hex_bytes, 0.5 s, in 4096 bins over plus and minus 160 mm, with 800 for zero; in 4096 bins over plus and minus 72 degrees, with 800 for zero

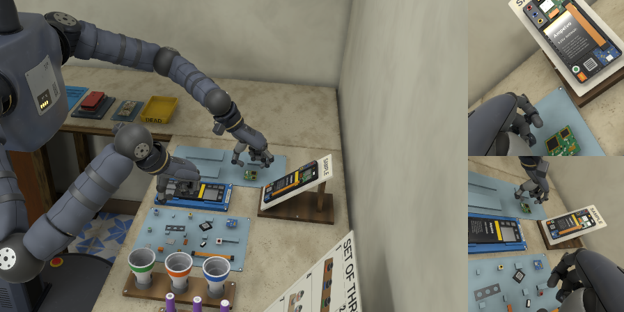R -104 700 881, 0 100 0, 79 0 61, 16, tips 17 25 106, 17 69 107, 6 44 74, -10 40 66, -21 39 59. L 77 813 1175, 0 100 0, -99 0 13, 28, tips 16 -17 108, 16 -76 108, 6 -43 74, -10 -40 66, -22 -39 60. Base. Camera 1644, 2 55 84, 100 -3 0

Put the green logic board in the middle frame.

800800800800800800D3A8008008008008008008008008008008008008008008007FB806894800800800C218007E17F980882B7F98008007F48008007F380C8017F6800800800
